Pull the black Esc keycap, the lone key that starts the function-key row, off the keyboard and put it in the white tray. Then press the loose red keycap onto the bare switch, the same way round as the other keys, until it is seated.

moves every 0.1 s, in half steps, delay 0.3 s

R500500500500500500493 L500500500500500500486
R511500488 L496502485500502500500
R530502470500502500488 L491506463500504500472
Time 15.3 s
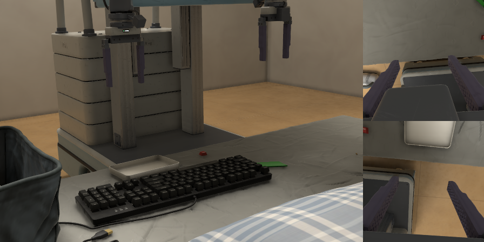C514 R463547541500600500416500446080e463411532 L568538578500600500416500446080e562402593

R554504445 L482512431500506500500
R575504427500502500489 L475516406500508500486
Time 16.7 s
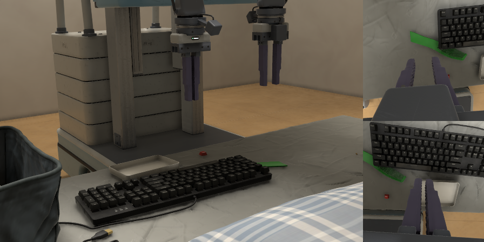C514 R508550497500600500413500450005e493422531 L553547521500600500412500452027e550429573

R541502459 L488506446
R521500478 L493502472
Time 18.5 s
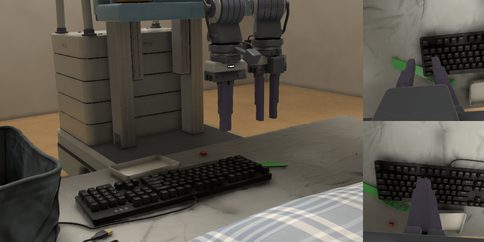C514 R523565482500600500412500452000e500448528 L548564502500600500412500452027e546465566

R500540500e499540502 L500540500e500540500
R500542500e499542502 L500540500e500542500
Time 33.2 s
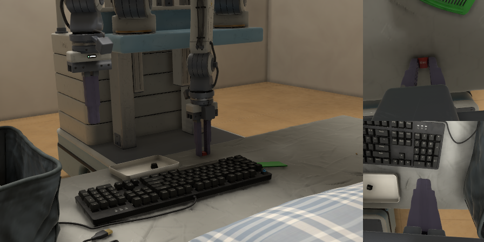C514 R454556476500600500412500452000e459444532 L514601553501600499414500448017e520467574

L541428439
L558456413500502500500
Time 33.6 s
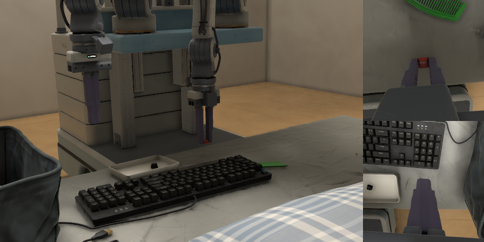C514 R454556476500600500412500452000e459444532 L516589549501600499414500448017e523457577

L573498390
L573500390
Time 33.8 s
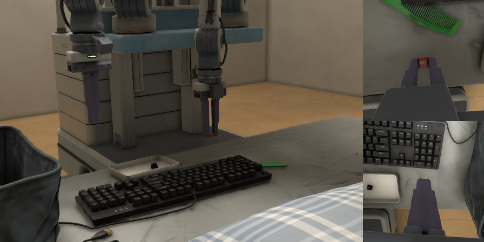C514 R454556476500600500412500452000e459444532 L520584542501600499414500449017e527455576

L573500390498502499500
L572502391
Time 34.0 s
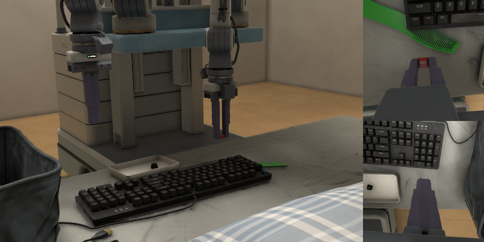C514 R454556476500600500412500452000e459444532 L527583533500600500414500449017e532459574

L565512401498502499500
L555524417
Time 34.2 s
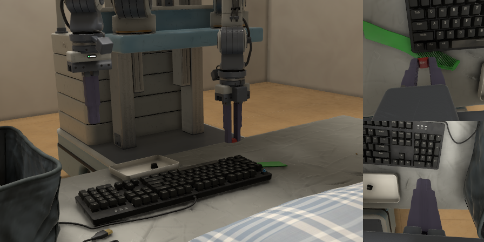C514 R454556476500600500412500452000e459444532 L533583523500600500413500450017e537464571

L538538443
L523544467
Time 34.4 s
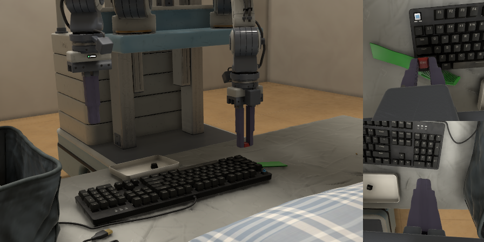C514 R454556476500600500412500452000e459444532 L540583513500600500413500451017e541471569

L509534484
hold
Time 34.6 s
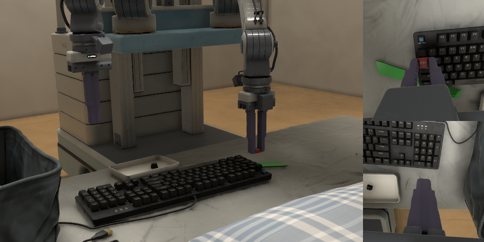C514 R454556476500600500412500452000e459444532 L545585506501600500413501451017e544481567

hold
L500500500500502500500
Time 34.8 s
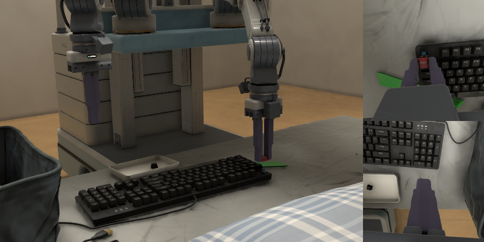C514 R454556476500600500412500452000e459444532 L547589502501600500413500451017e545489566

L500500500
hold
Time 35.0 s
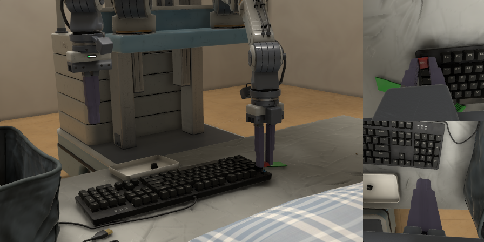C514 R454556476500600500412500452000e459444532 L548591501501600499413500451017e545492566

hold
L500504500
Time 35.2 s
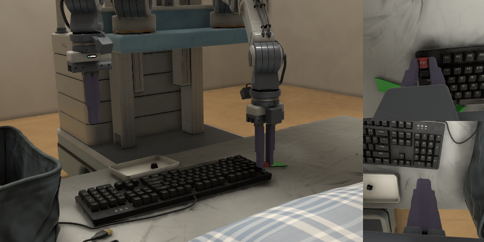C514 R454556476500600500412500452000e459444532 L548591501501600499413500451017e545492566

L500510497
L500512497
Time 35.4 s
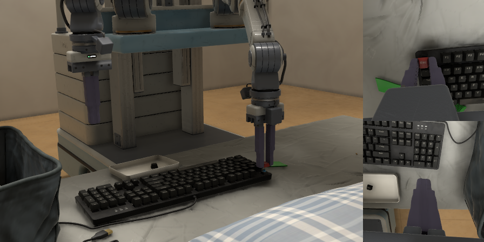C514 R454556476500600500412500452000e459444532 L548591501501600499412500452017e545493566

L500512497
L500510500
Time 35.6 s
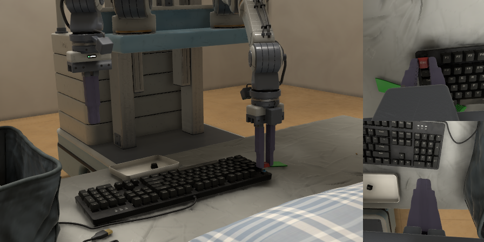C514 R454556476500600500412500452000e459444532 L548592501501600499412500452017e545493566

L500510500
L500508500
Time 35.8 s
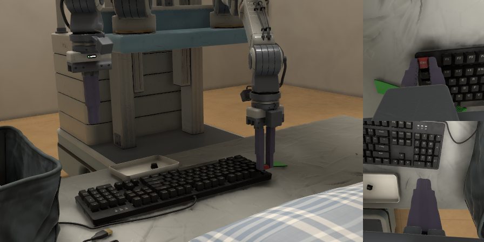C514 R454556476500600500412500452000e459444532 L548593501501600500412500452017e545495566

L500508500
L500508500
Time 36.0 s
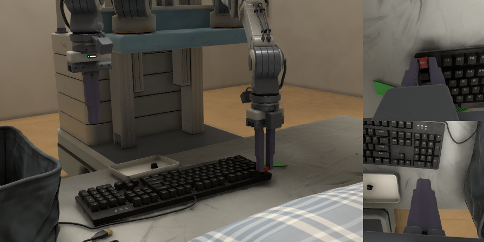C514 R454556476500600500412500452000e459444532 L548594501501600499412500452017e545496566

L500510500
hold
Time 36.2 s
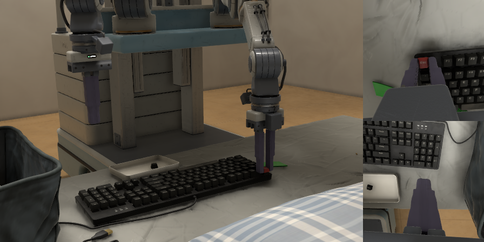C514 R454556476500600500412500452000e459444532 L548595501501600499412500452017e545496566

hold
hold
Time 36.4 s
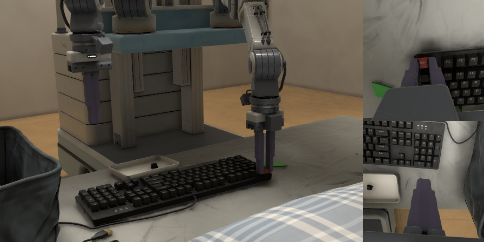C514 R454556476500600500412500452000e459444532 L548595501501600499412500452017e545497566

L502510501
L502516501
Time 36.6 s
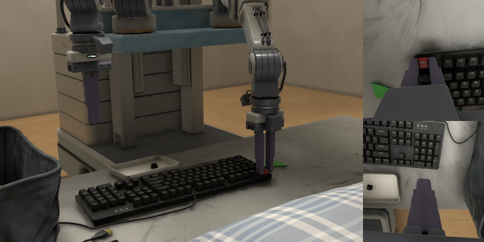C514 R454556476500600500412500452000e459444532 L548596501501600499412500452017e545498566

L502522501
L502526501
hold
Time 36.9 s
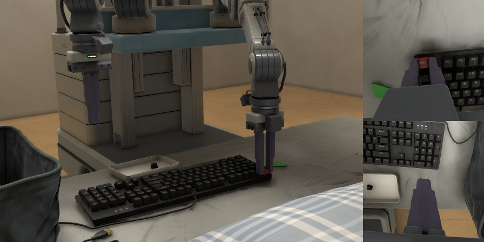C514 R454556476500600500412500452000e459444532 L548596501501600499412500452017e545498566

hold
hold
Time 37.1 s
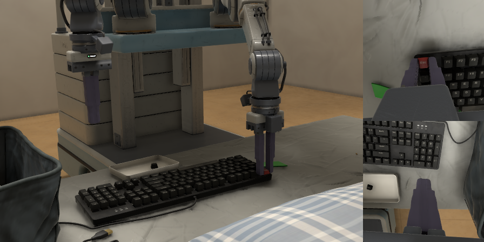C514 R454556476500600500412500452000e459444532 L548596501501600500412500452017e545499566

hold
hold
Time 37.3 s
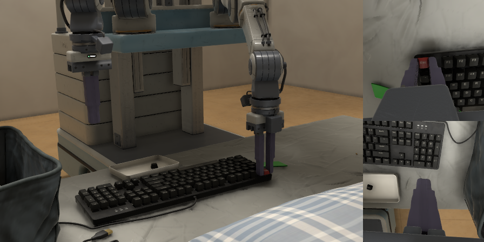C514 R454556476500600500412500452000e459444532 L548596501501600500412500452017e545500567

L502512501
L502504501
L500496500
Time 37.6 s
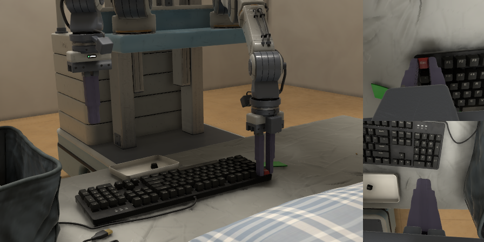C514 R454556476500600500412500452000e459444532 L548596501501600500412500452017e545500567

L500488500
L500486500
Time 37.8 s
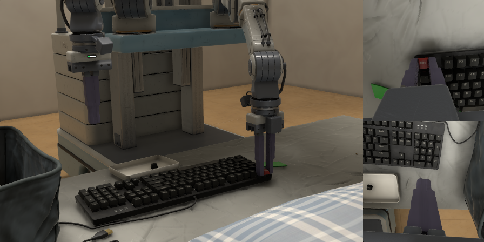C514 R454556476500600500412500452000e459444532 L548596501501600500412500452017e545499566

hold
hold
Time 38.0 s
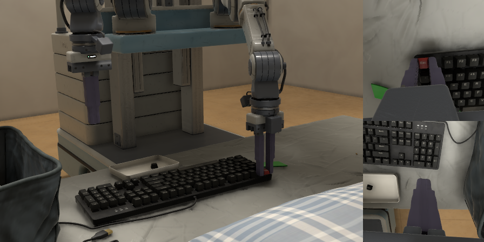C514 R454556476500600500412500452000e459444532 L548596501501600499412500452017e545498566

hold
L500498500500500500510
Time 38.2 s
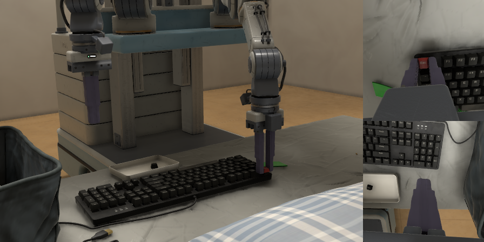C514 R454556476500600500412500452000e459444532 L548595501501600499412500452017e545497566

hold
hold
hold
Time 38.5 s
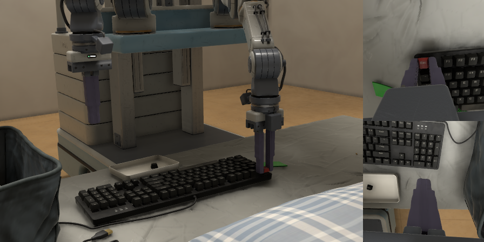C514 R454556476500600500412500452000e459444532 L548595501501600499412500452017e545497566

L500488500
L500470500
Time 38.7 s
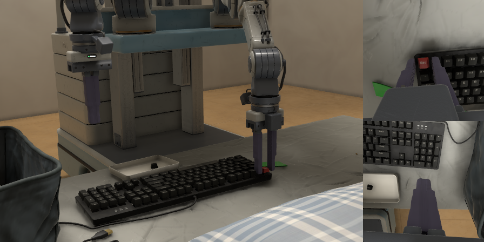C514 R454556476500600500412500452000e459444532 L548595501501600499412500452027e545496566

L498448506500500500503
L494438515
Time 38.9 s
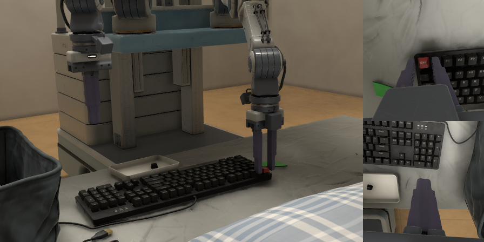C514 R454556476500600500412500452000e459444532 L548594501501600499412500452027e545496566

L483436530500500500507
L473442550
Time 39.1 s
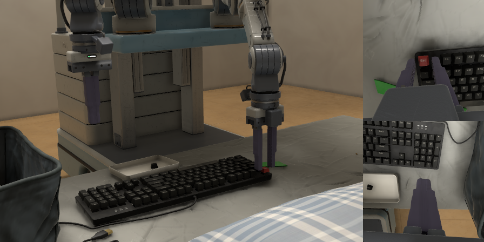C514 R454556476500600500412500452000e459444532 L548591501501600499412500452030e545494566

L468450559502500501503
L470462553
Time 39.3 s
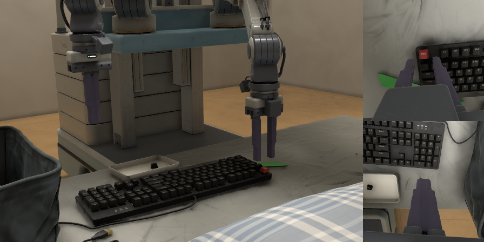C514 R454556476500600500412500452000e459444532 L547586502501600499412500452037e545487566

L479476537
L490488520
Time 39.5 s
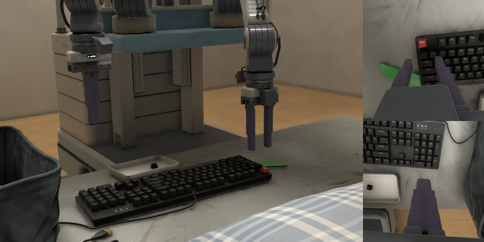C514 R454556476500600500412500452000e459444532 L545581507501600499412500452040e544478567

hold
hold
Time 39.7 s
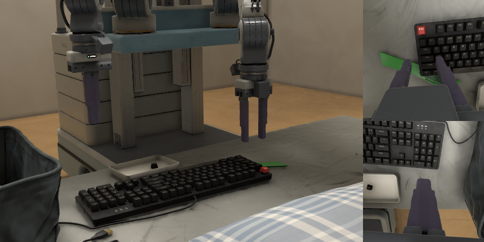C514 R454556476500600500412500452000e459444532 L542577511501600499412500452040e542469569

hold
hold
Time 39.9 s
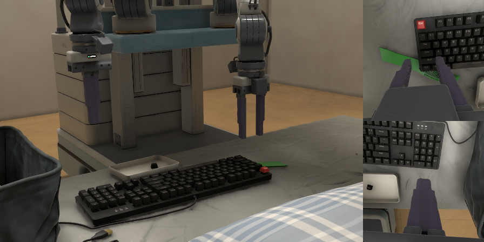C514 R454556476500600500412500452000e459444532 L541576513500600499412500452040e542466570

hold
hold
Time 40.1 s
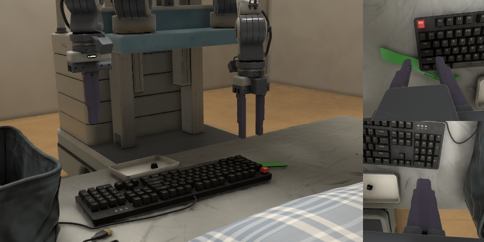C514 R454556476500600500412500452000e459444532 L541576513500600500412500452040e542466570

hold
hold
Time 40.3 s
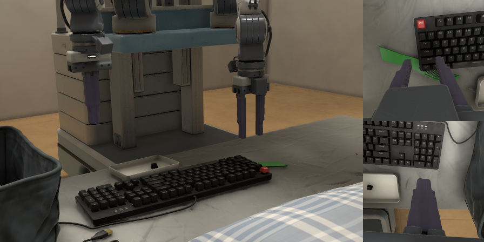C514 R454556476500600500412500452000e459444532 L541576513500600500412500452040e542466570

hold
hold
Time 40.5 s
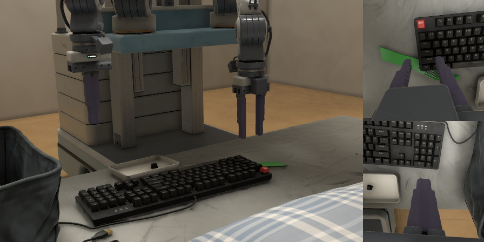C514 R454556476500600500412500452000e459444532 L541576513500600500412500452040e542466570

hold
hold
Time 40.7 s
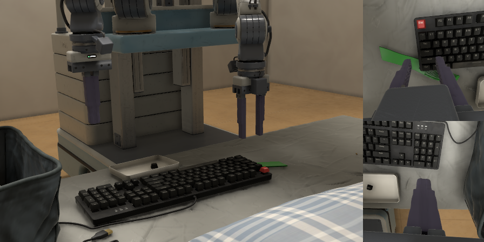C514 R454556476500600500412500452000e459444532 L541576513500600500412500452040e542466570

done
